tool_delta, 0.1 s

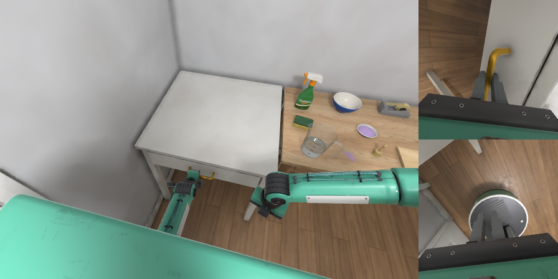R 194 734 235, -1 100 0, 84 0 -54, 12. L -60 903 471, 18 69 70, 17 -73 67, 12. Base. Head 14 52. Camera 1575, 0 79 61, 100 0 0

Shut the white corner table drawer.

R501500500500500500500 L499511507498500500488
